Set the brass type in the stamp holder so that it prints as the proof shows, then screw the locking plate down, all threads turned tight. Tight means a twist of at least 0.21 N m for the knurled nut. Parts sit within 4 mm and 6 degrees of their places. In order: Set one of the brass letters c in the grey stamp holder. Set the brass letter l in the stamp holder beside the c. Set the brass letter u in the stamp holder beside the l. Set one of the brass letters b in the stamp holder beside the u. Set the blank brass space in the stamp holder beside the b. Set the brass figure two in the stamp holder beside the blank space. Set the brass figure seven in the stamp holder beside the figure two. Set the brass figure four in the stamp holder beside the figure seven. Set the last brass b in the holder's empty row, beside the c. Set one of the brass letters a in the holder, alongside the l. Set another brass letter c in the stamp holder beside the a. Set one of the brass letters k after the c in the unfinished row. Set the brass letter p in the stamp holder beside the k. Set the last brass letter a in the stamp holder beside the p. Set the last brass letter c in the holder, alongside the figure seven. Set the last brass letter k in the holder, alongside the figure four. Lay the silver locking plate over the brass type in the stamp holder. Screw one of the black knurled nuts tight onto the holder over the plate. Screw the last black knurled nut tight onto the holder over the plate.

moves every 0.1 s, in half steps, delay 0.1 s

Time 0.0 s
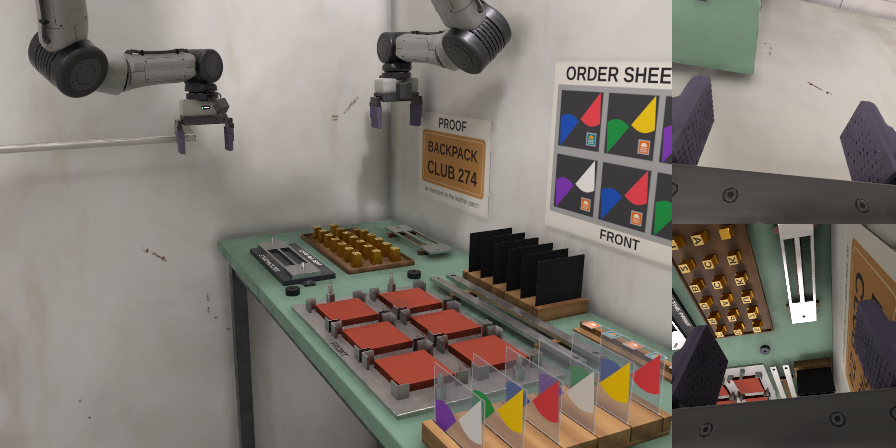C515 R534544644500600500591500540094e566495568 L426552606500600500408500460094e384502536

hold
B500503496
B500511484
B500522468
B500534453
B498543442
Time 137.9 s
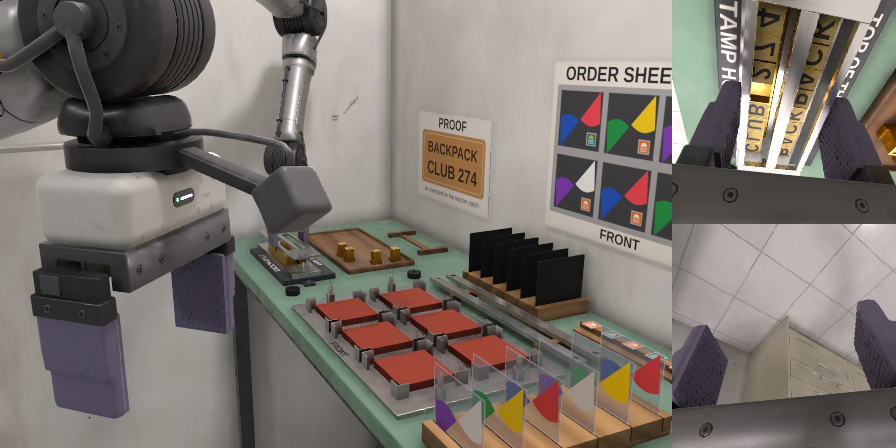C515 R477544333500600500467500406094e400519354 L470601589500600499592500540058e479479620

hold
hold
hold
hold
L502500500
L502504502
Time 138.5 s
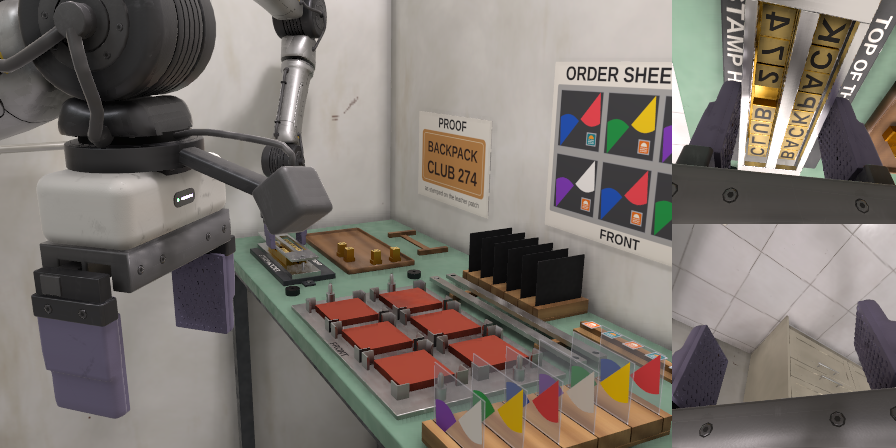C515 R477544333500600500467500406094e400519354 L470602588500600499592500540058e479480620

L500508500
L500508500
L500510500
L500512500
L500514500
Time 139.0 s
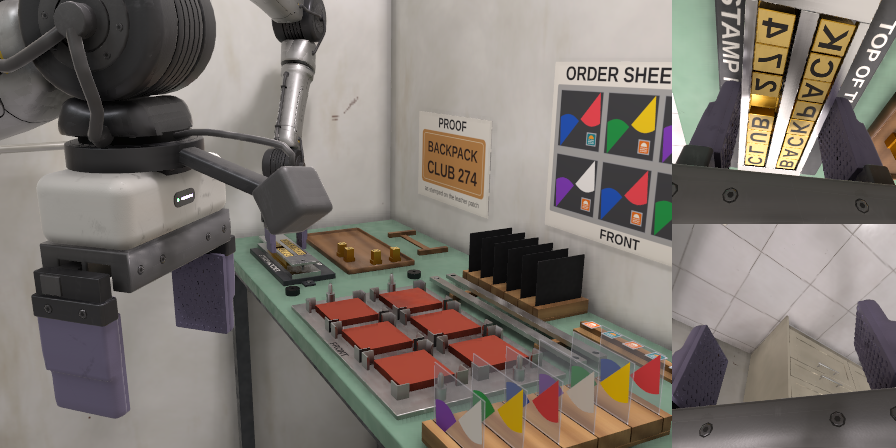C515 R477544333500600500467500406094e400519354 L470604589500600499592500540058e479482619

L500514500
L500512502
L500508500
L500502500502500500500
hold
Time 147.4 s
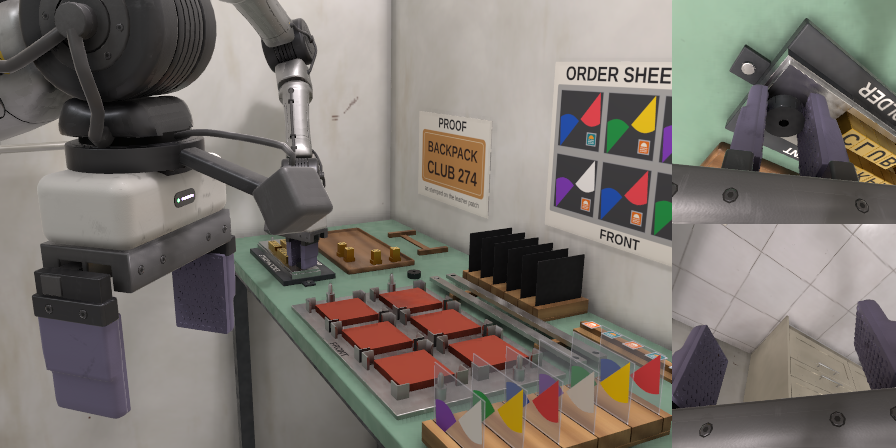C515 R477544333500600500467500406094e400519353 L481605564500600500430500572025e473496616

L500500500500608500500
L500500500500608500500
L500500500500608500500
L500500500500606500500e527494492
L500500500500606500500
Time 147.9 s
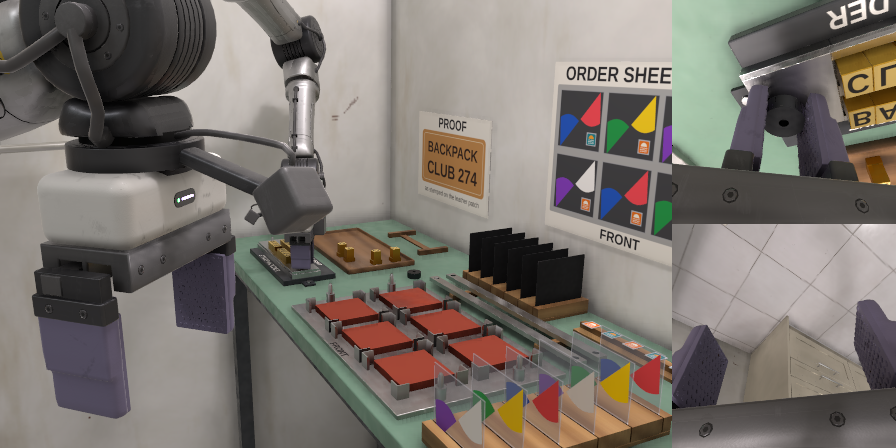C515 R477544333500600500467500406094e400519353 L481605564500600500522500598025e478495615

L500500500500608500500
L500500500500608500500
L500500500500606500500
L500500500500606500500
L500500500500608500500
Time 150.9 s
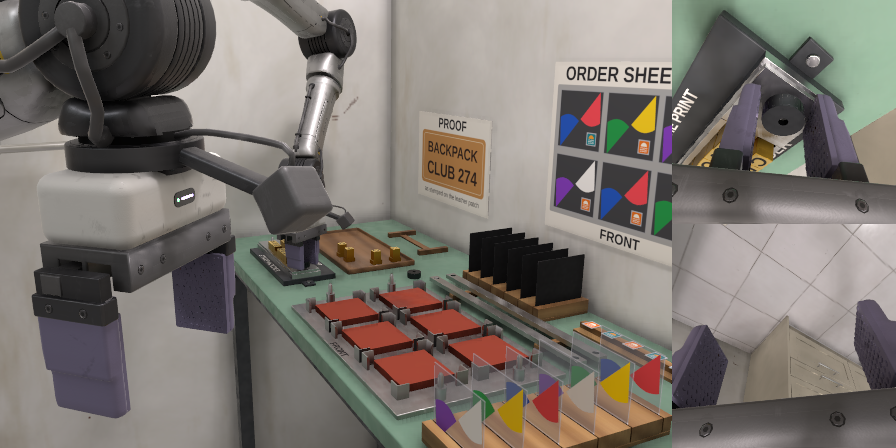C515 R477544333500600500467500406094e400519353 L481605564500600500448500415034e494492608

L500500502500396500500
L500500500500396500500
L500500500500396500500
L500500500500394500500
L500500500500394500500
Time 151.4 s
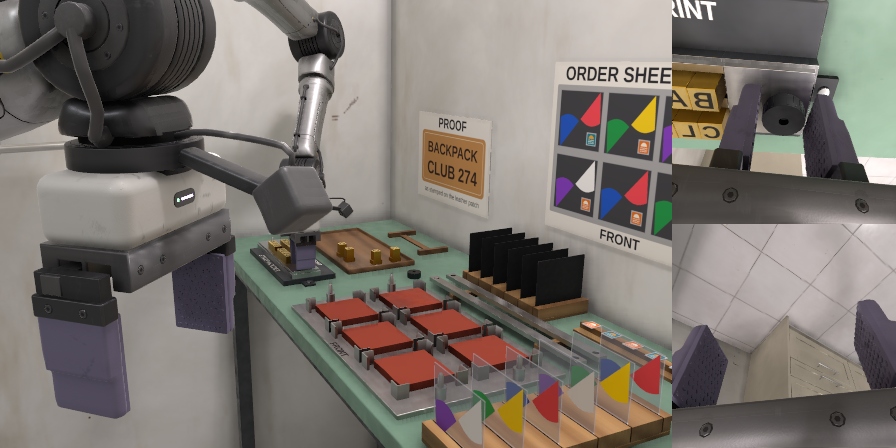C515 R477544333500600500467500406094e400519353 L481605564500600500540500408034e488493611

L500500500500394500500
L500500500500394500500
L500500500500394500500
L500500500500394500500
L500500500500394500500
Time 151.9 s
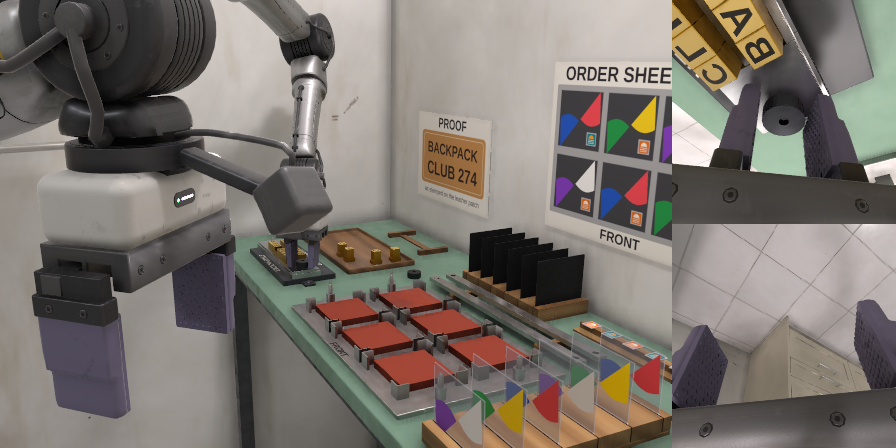C515 R477544333500600500467500406094e400519353 L481605564500600500598500482034e483494613

L500500500500396500500e488502503
L500500500500396500500
L500500500500394500500
L498500500500394500500
L498500500500396500500
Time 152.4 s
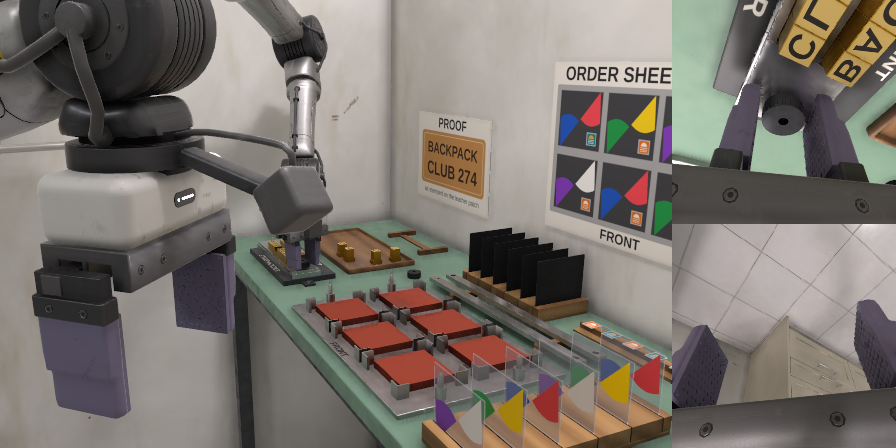C515 R477544333500600500467500406094e400519354 L481605564500600500577500564034e479495614

L500500500500396500500
L500500500500394500500
L500500500500394500500
L500500500500402500466e484504503
L500500500500444500500
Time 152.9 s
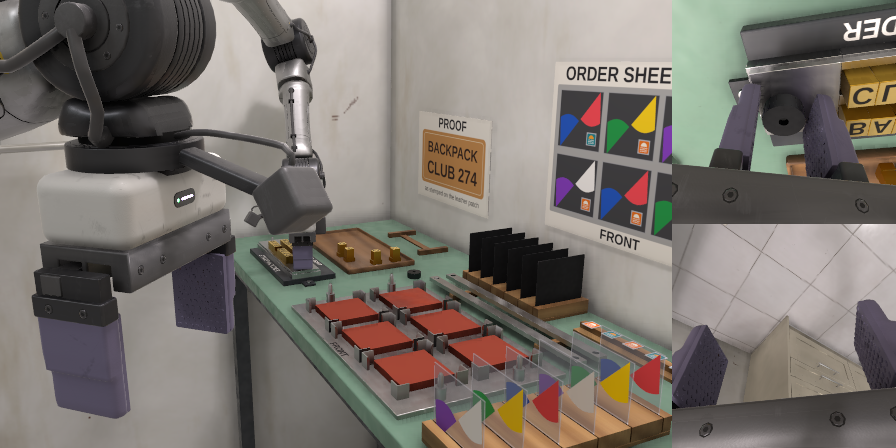C515 R477544333500600500467500406094e400519354 L481605564500600500491500600034e473496616

L502500500500496500500
L500500500500550500500
L500500500500588500500
L500500500500606500500
L500500500500610500500
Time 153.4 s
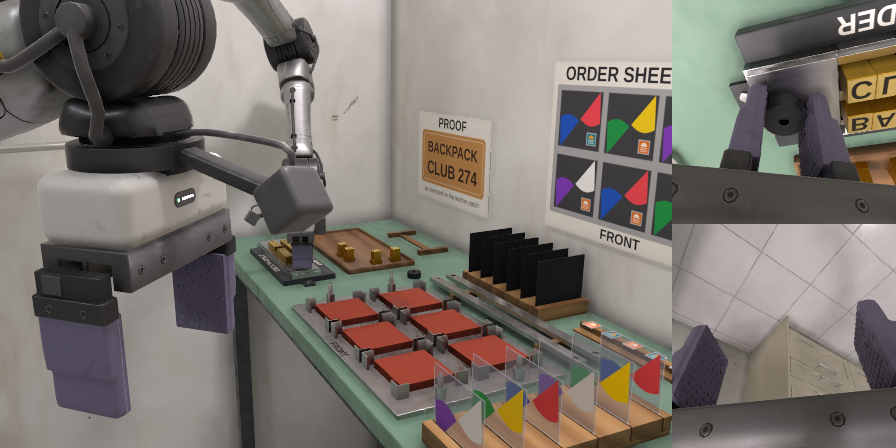C515 R477544333500600500467500406094e400519354 L481605564500600500510500600027e474496615

L500500500500610500500
L500500500500610500500
L500500500500610500500
L500500500500610500500
L500500500500610500500
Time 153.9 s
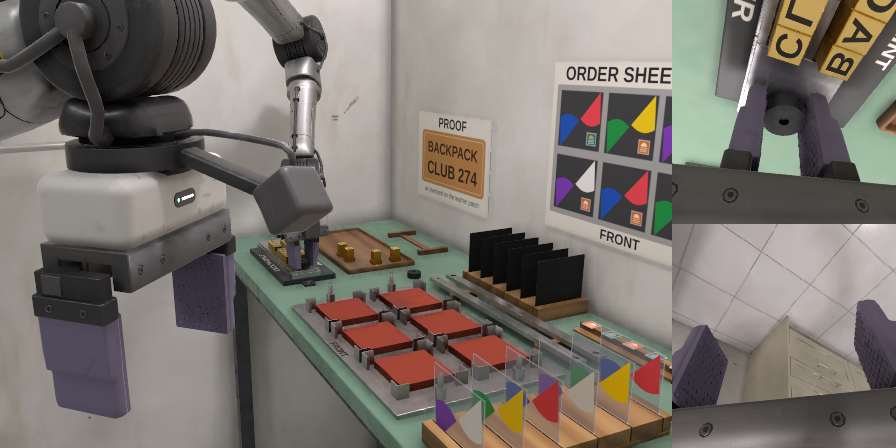C515 R477544333500600500467500406094e400519354 L481605564500600500590500544027e479495614

L500500500500610500500
L500500500500610500500e527494492
L500500500500610500500
L500500500500608500500
L500500500500608500500
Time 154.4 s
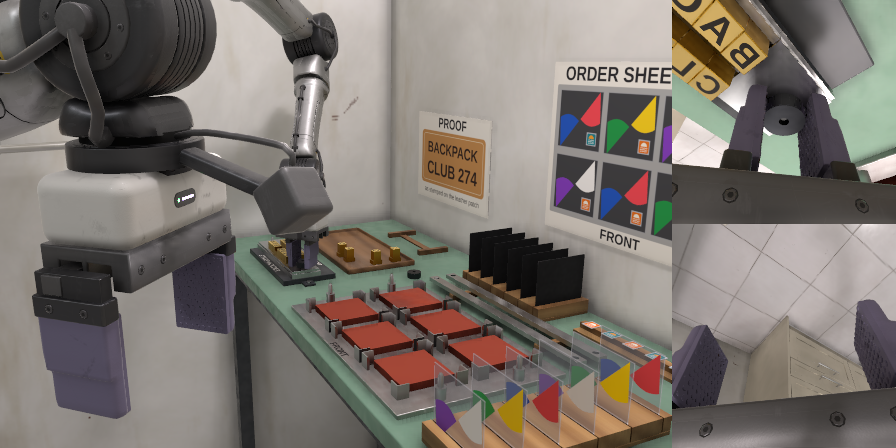C515 R477544333500600500467500406094e400519354 L481605564500600500590500457027e485493612

L500500500500610500500
L500500500500610500500
L500500500500610500500
L500500500500610500500
L500500500500610500500
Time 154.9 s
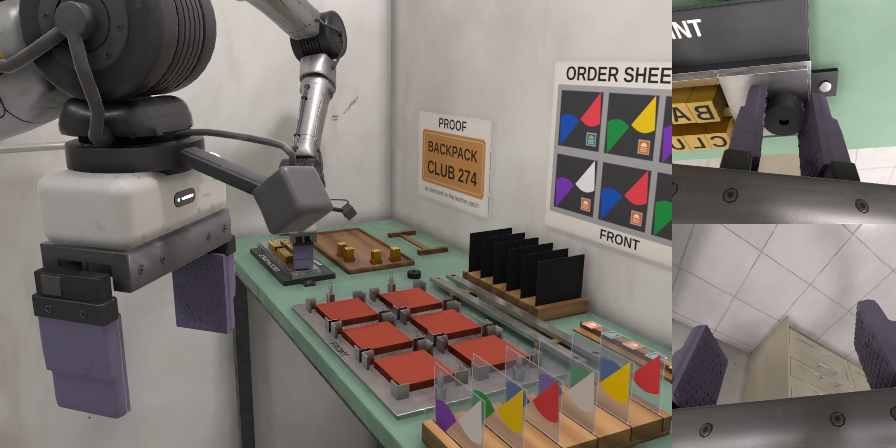C515 R477544333500600500467500406094e400519354 L481605564500600500502500400027e489492611

L500500500500608500500
L500500500500608500500
L500500500500610500500e529496484
L500500500500610500500
L500500500500610500500
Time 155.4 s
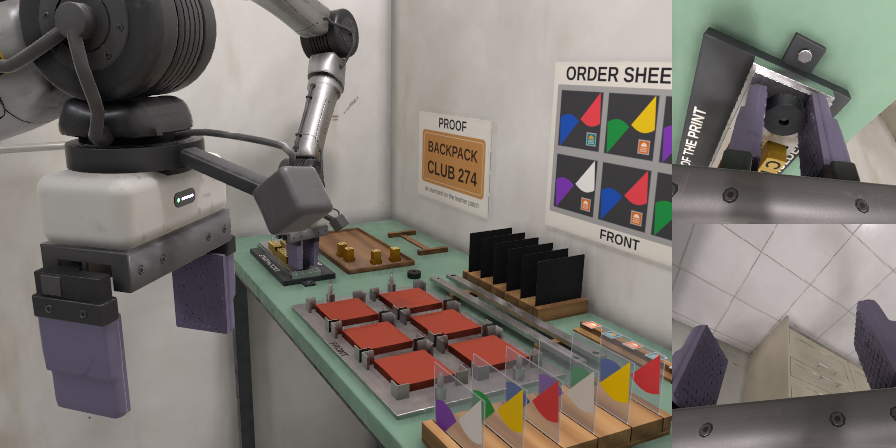C515 R477544333500600500467500406094e400519354 L481606564500600500417500444027e495491608

L500500500500610500500
L500500500500602500500
L500500500500564500500
L500500500500524500500
hold
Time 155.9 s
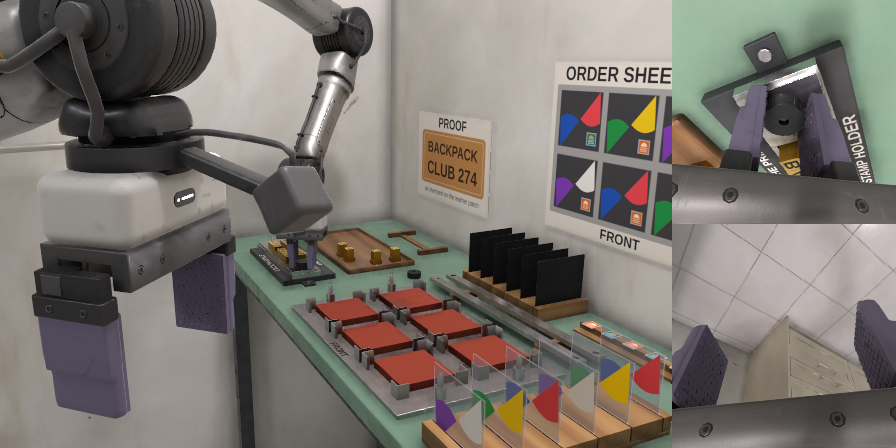C515 R477544333500600500467500406094e400519354 L481606564500600500402500518027e502491603

hold
L500500500500494500510
L500500500500480500508
L500500500500444500500
L500500500500408500500
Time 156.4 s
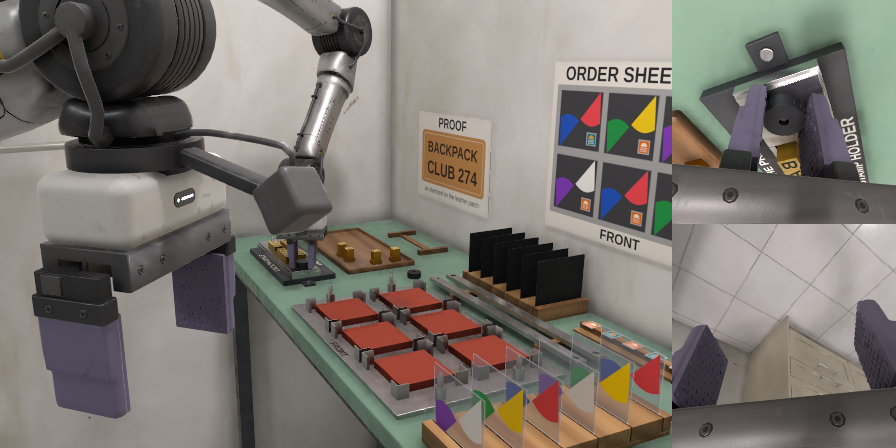C515 R477544333500600500467500406094e400519354 L481606564500600500401500514027e502491604

L500500500500390500500
L500500500500386500500
L500500500500386500500
L500500502500386500500
L500500502500386500500
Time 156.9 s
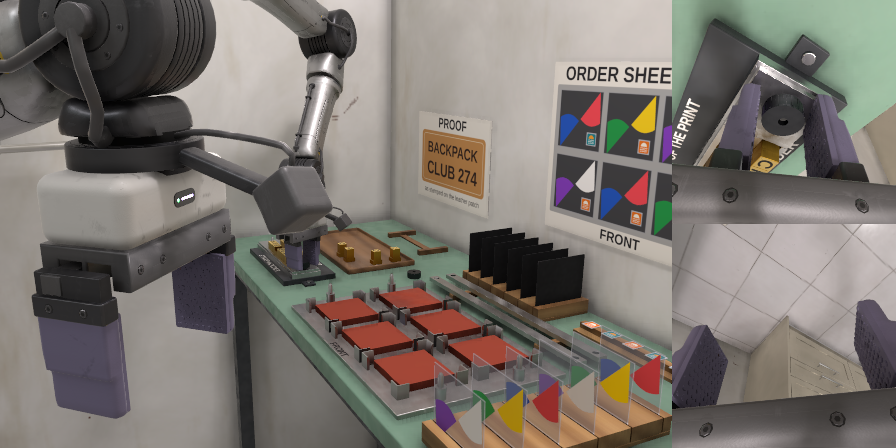C515 R477544333500600500467500406094e400519354 L481606564500600500439499421035e494492608

L500500500500386500500
L500500498500386500500
L500500498500386500500
L500500500500386500500
L500500502502386500500e486504505
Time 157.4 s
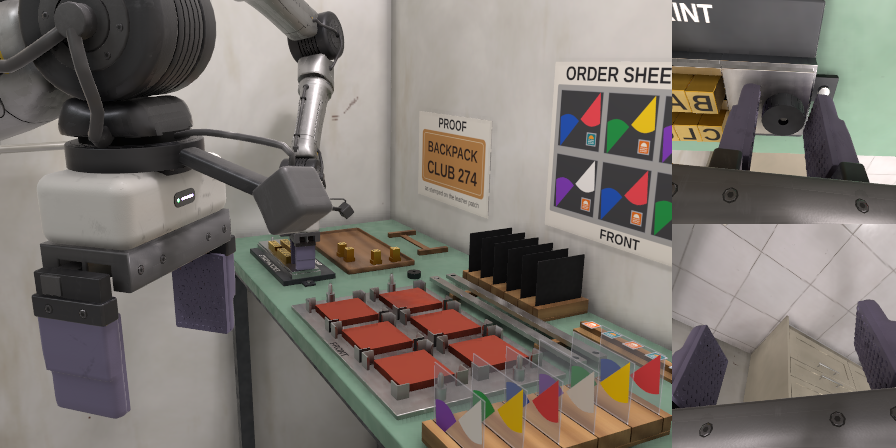C515 R477544333500600500467500406094e400519354 L481606564500600500538500407035e488493611

L500500500502386500500
L500500498500386500500
L498500500500386500500
L500500502500386500500
L502500500500386500500
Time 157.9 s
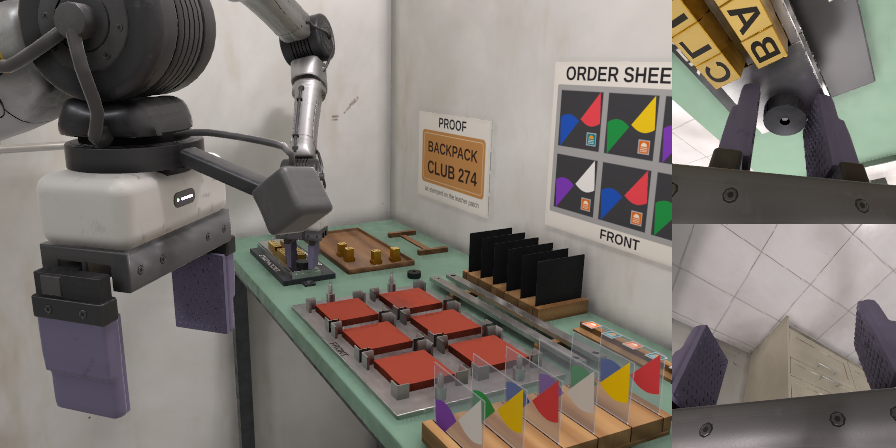C515 R477544333500600500467500406094e400519354 L481606564500600500599500486035e483494613

L500500500500386500500
L498500500500386500500
L500500500500386500500
L500500500500386500500e484504503
L500500500500386500500
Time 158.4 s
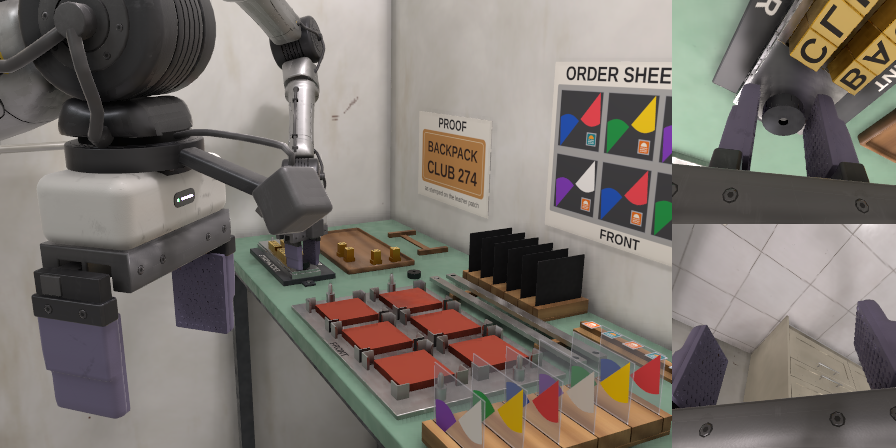C515 R477544333500600500467500406094e400519354 L481606564500600500561500579035e477495615

L500500498500386500500
L498502500500386500500
L500500500500386500500
L500500500500394500465
L500500500500438500500
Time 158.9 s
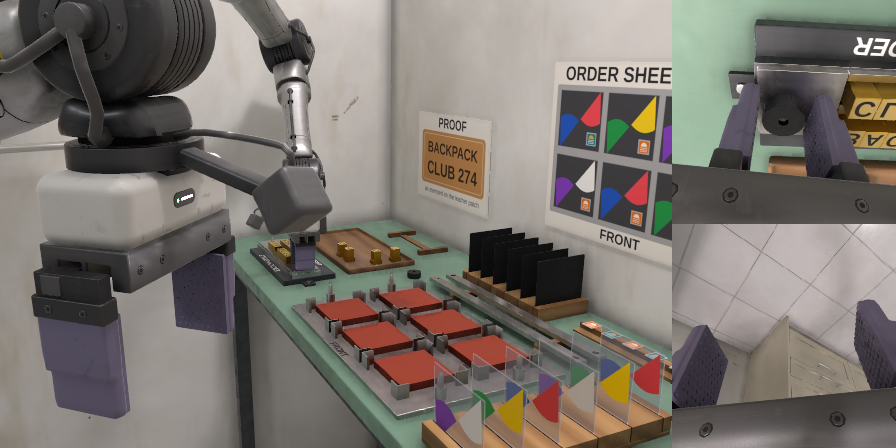C515 R477544333500600500467500406094e400519354 L481606564500600500463500593035e471496616

L500500500500494500500
L502500500500550498500
L502500500500588498500
L500500500500604500500e532492496
L500500500500608500500
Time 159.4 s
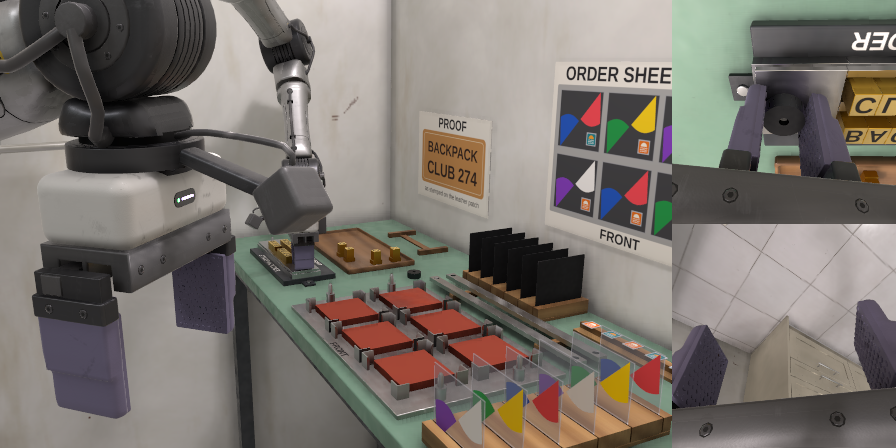C515 R477544333500600500467500406094e400519354 L481606564500600500488500599027e471497616

L500500500500608500500
L500500500500608500500
L500500500500608500500
L500500500500608500500
L500500500500608500500
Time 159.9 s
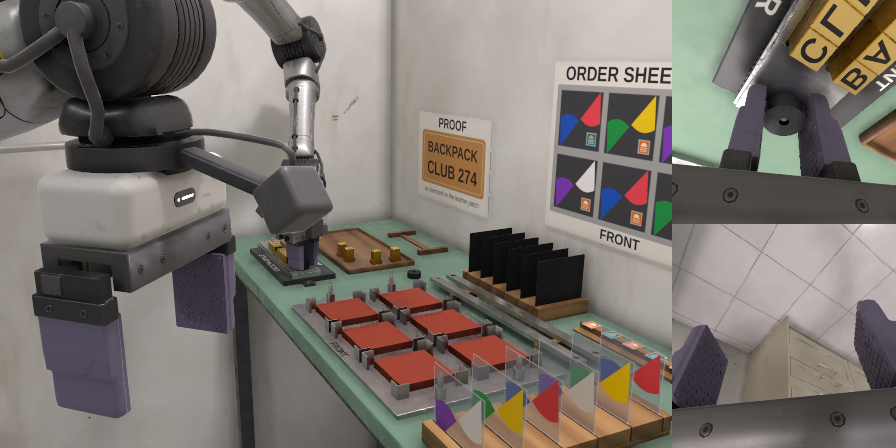C515 R477544333500600500467500406094e400519353 L481606564500600500570500572027e478495615

L500500500500608500500
L500500500500606500500
L500500500500606500500
L500500500500608500500e523496492
L500500500500610500500
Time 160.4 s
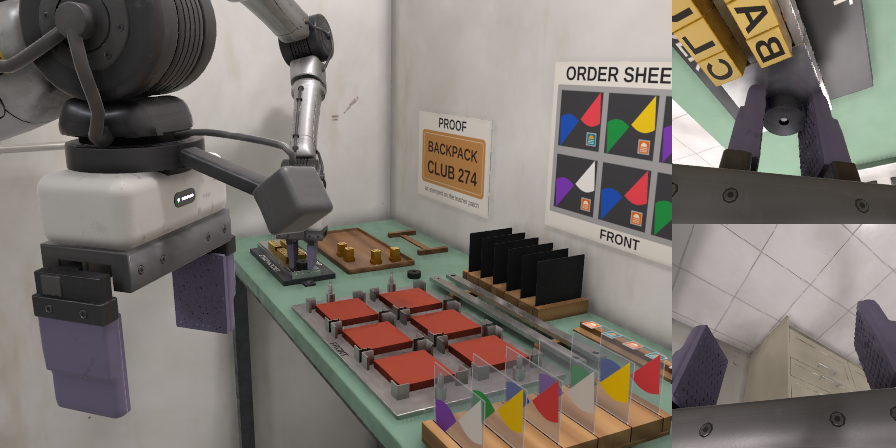C515 R477544333500600500467500406094e400519353 L481606564500600500596500472027e483494613

L500500500500608500500
L500500500500606500500
L500500500500608500500
L500500500500608500500
L500500500500608500500
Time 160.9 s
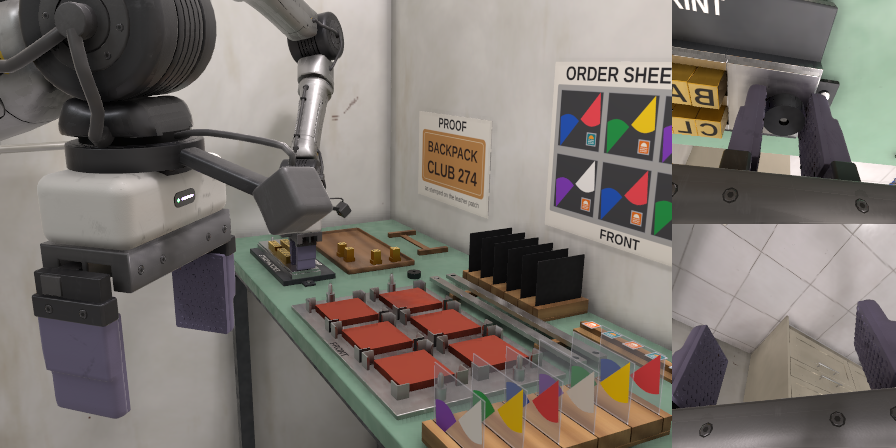C515 R477544333500600500467500406094e400519354 L481606564500600500529500404027e488493611

L500500500500608500500e525496488
L500500500500608500500
L500500500500608500500
L500500500500608500500
L500500500500608500500
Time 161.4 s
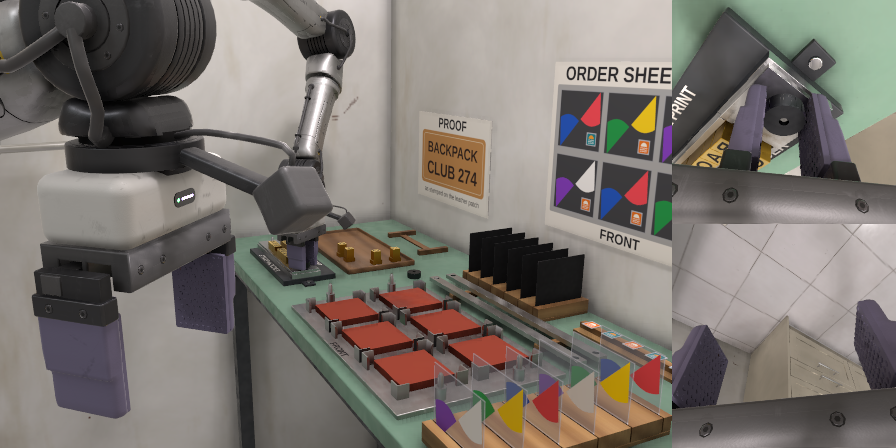C515 R477544333500600500467500406094e400519354 L481606564500600500444500417027e494492608

L500500500500608500500
L500500500500608500500
L500500500500606500500
L500500500500600500500e536496476
L500500500500564500500
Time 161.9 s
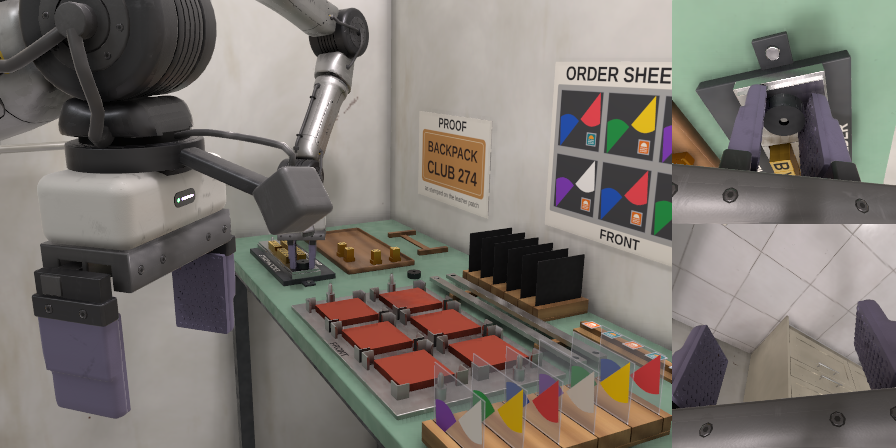C515 R477544333500600500467500406094e400519354 L481606564500600500401500511027e500491604

L500500500500524500500
hold
hold
L500500500500492500510
L500500500500480500507
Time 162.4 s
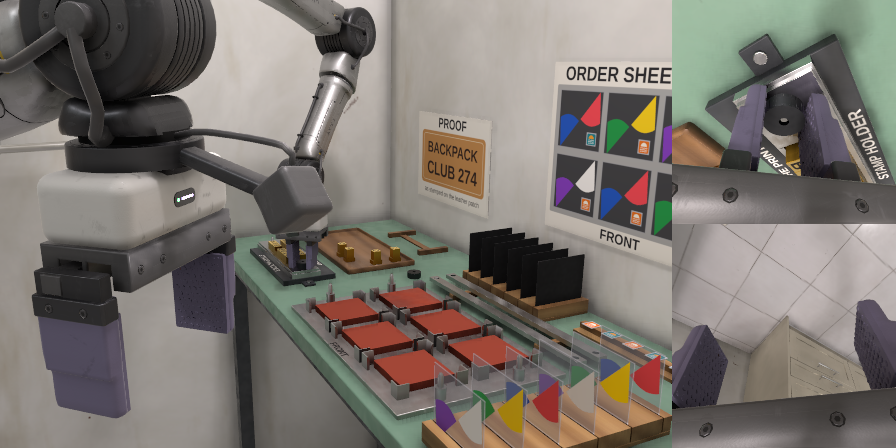C515 R477544333500600500467500406094e400519353 L481606564500600500404500529027e504491602

L500500500500444500500
L500500500500408500500
L500500500500390500500
L500500500500386500500
L500500500500386500500
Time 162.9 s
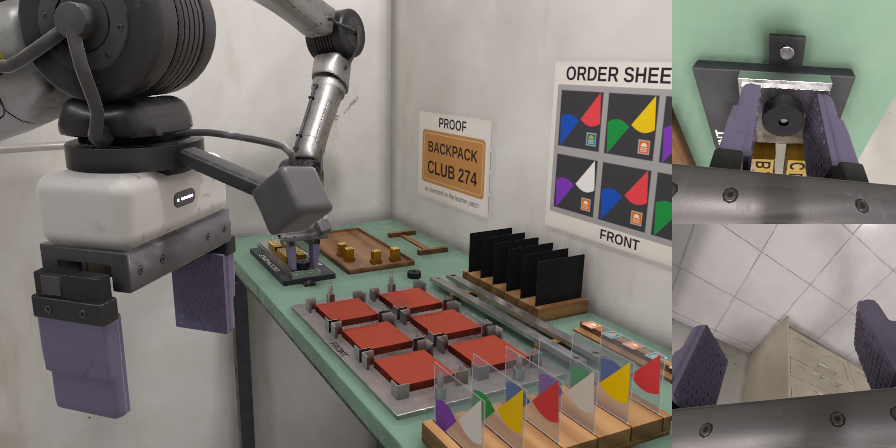C515 R477544333500600500467500406094e400519353 L481606564500600500408500461034e499492606

L500500500500386500500
L500500500500386500500
L500500500500386500500
L500500500500386500500
L500500500500386498500
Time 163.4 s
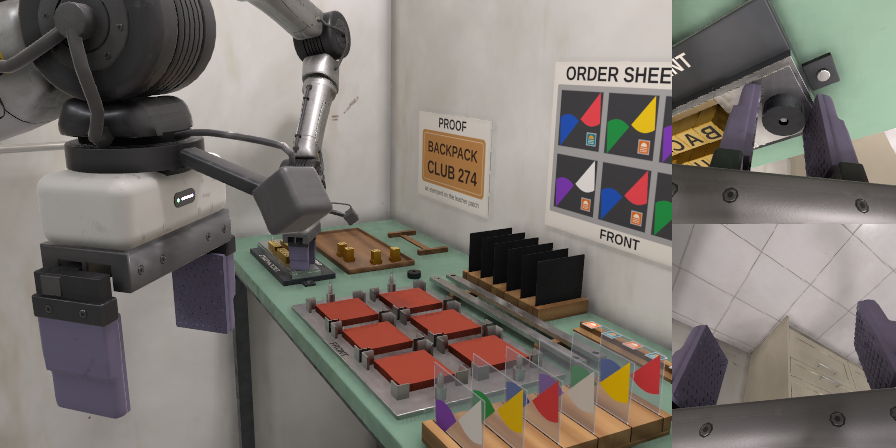C515 R477544333500600500467500406094e400519353 L481606564500600500487500401034e491492610

L500500500500386498500
L500500500500386500500
L500500500500386500500
L500500500500386500500
L498500500500386500500
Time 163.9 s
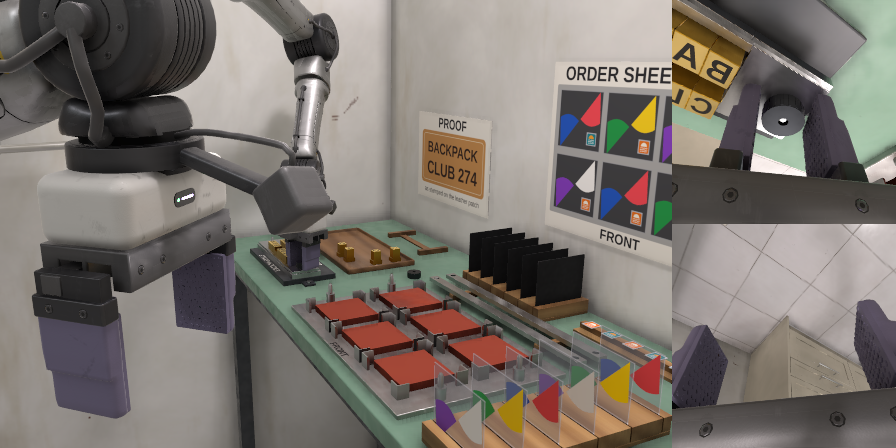C515 R477544333500600500467500406094e400519353 L481606564500600500580500439034e485494612

L500500500500386500500e486502505
L500500500500386500500
L502500500500386500500
L500500500500386500500
L500500500500388500500
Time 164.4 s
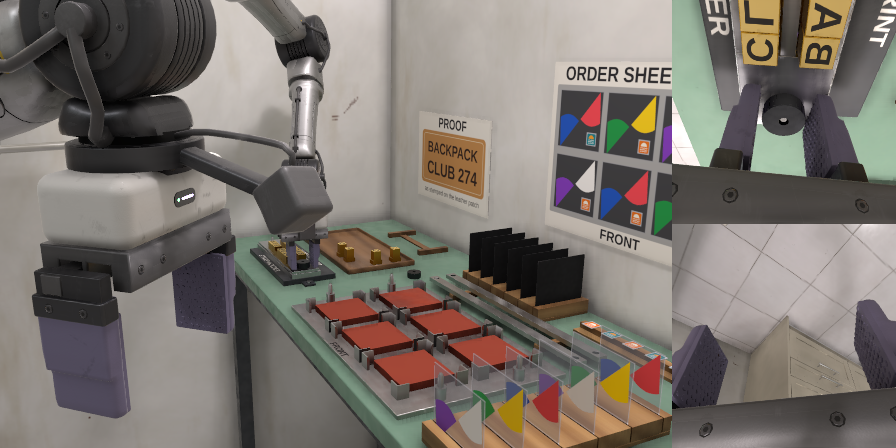C515 R477544333500600500467500406094e400519354 L481606564500600500592500539034e480495614

L498500500500386500500
L500500500500386500500
L500500500500386500500
L500500500500386500500e480506503
L500500500500386500500
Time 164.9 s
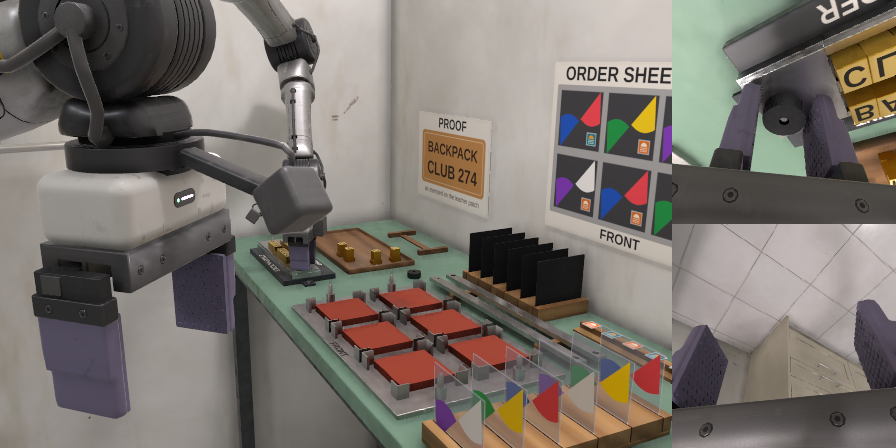C515 R477544333500600500467500406094e400519354 L481606564499600500513500599034e474496615

L500500500500396498466
L498500500500440500500
L500500500500492500500
L504500500500548500500
L500500500500586500500
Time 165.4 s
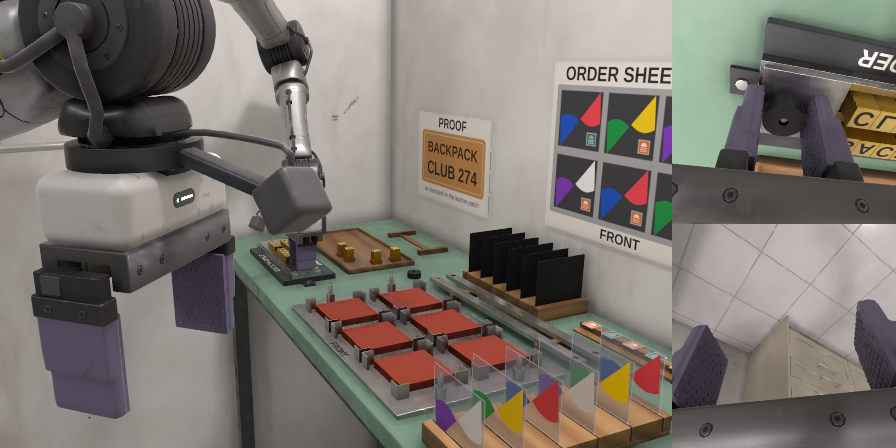C515 R477544333500600500467500406094e400519354 L481606564500600500462500593027e470497616

L500500500500604500500
L500500500500608500500
L500500500500608500500
L500500500500606500500
L500500500500606500500e526494494
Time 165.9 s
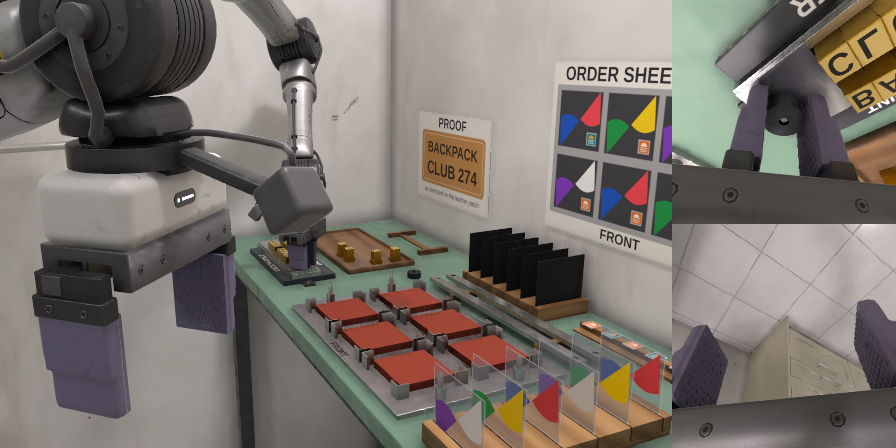C515 R477544333500600500467500406094e400519354 L481606564500600500554500584025e476496615

L500500500500606500500
L500500500500608500500
L500500500500606500500
L500500500500606500500
L500500500500606500500
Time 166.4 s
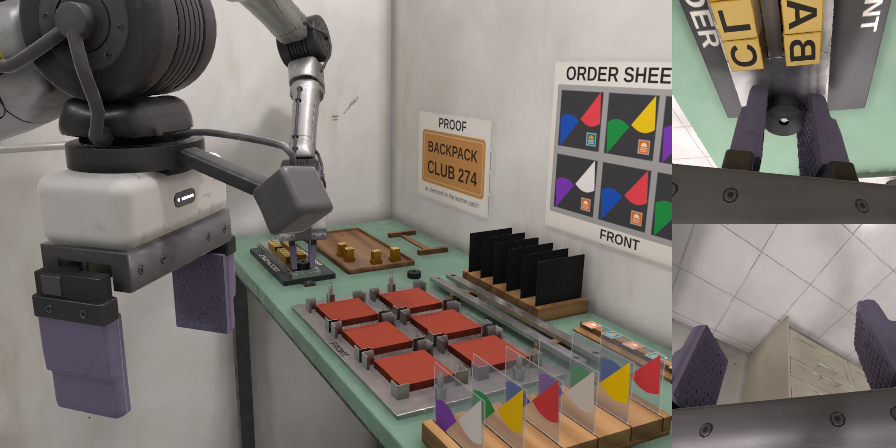C515 R477544333500600500467500406094e400519354 L481606564500600500600500503025e481494613

L500500500500606500500
L500500500500608500500
L500500500500608500500
L500500500500606500500
L500500500500606500500e525496490
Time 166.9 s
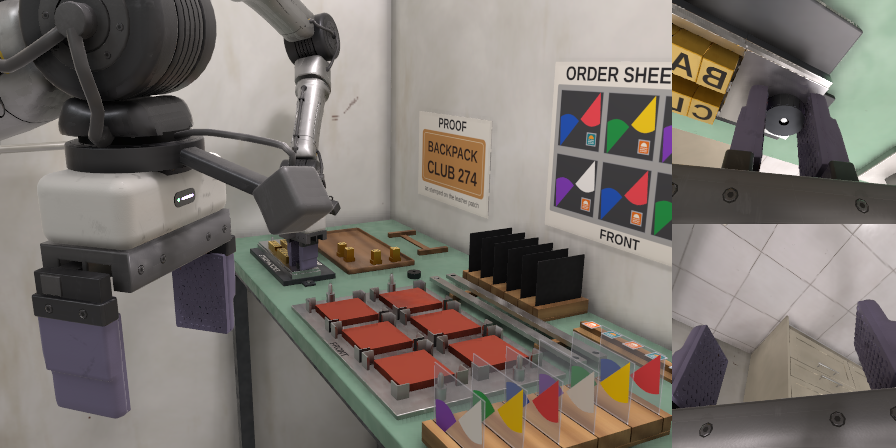C515 R477544333500600500467500406094e400519354 L481606564500600500558500419025e486493612

L500500500500606500500
L500500500500606500500
L500500500500606500500
L500500500500606500500
L500500500500608500500
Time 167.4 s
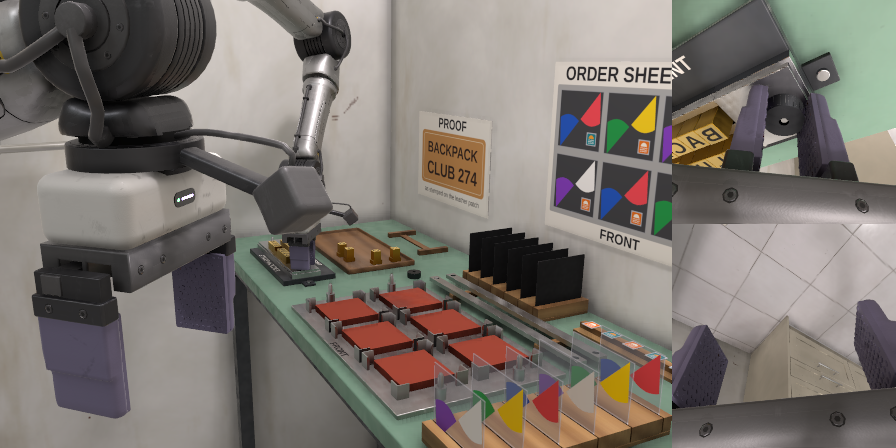C515 R477544333500600500467500406094e400519354 L481606564500600500475500403025e492492610

L500500500500608500500
L500500500500608500500
L500500500500606500500
L500500500500606500500e534496478
L500500500500606500500
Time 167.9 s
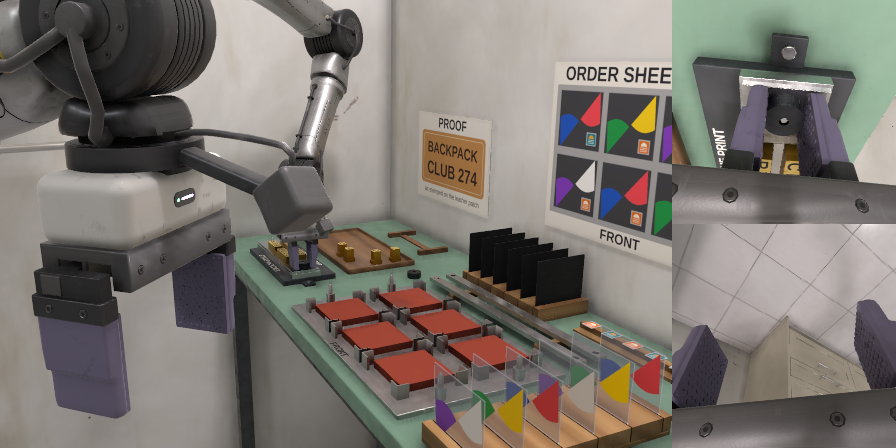C515 R477544333500600500467500406094e400519354 L481606564500600500406500467025e497492606

L500500500500598500500
L500500500500562500500
L500500500500524500500
hold
hold
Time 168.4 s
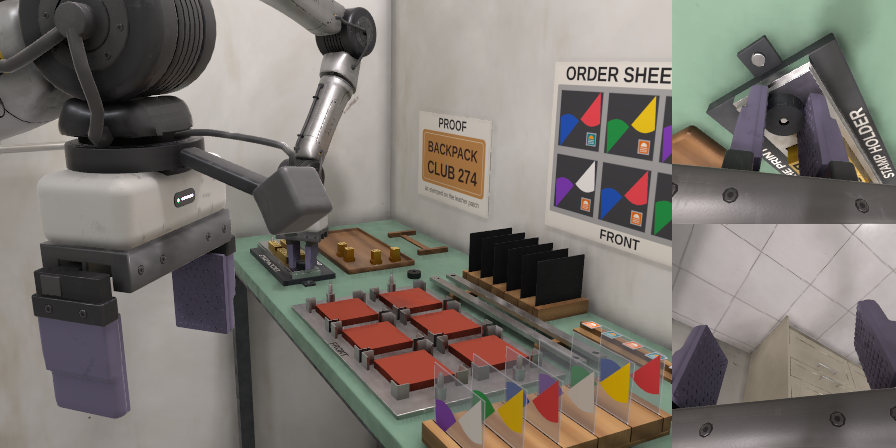C515 R477544333500600500467500406094e400519354 L481606564500600500406500534025e504491602

L500500500500492500510
L500500500500480500509
L500500500500444500500
L500500500500408500500
L498500502500390500500
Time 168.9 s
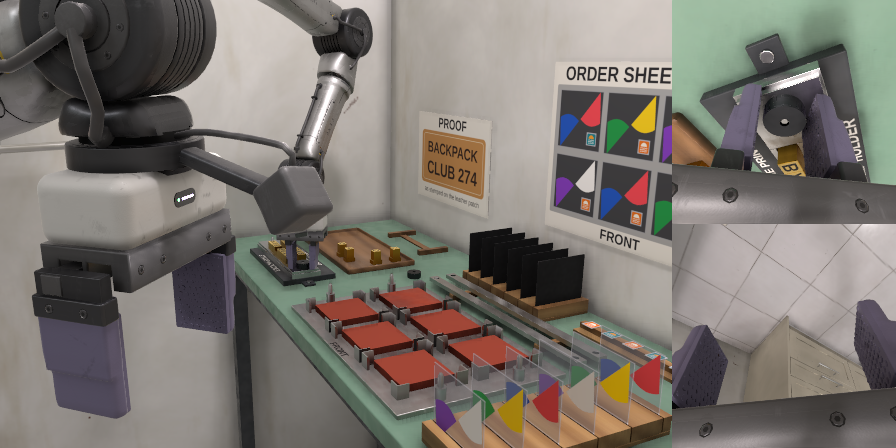C515 R477544333500600500467500406094e400519354 L481606564500600500400500506034e502491603

L500500500500386500500
L500500500500386500500
L500500500500386500500
L500500500500386500500
L502500500500386500500
